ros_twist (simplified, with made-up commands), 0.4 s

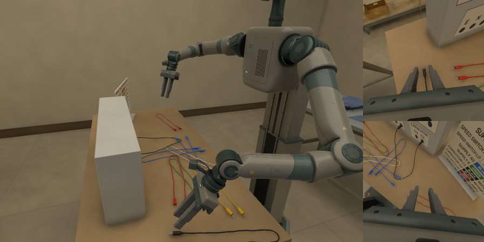R 495 -419 245, 31 18 -93, 50 -87 0, 34. L 666 415 72, 55 -15 -82, -26 -97 0, 34. Base. Camera 826 902 646, -30 -87 -40, -95 32 1

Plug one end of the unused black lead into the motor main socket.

right_twist: {linear: {x: -0.002, y: 0.002, z: 0.000}, angular: {x: 0.00, y: 0.00, z: 0.00}}
right_gripper: {position: 0.034}
left_twist: {linear: {x: -0.001, y: 0.001, z: -0.025}, angular: {x: 0.00, y: 0.00, z: 0.00}}
left_gripper: {position: 0.030}
cmd_vel: {linear: {x: 0.000, y: 0.000}, angular: {z: 0.000}}
